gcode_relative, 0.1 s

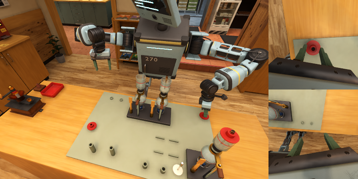R 373 -325 290, 1 1 -100, 30 -95 0, 72. L 389 365 54, 8 25 -97, 96 -27 1, 43. Base. Camera 1006 38 750, -71 -18 -68, -24 97 -1

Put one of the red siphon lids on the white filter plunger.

T2 G91 G1 X0.4 Y0.1 Z-4.0
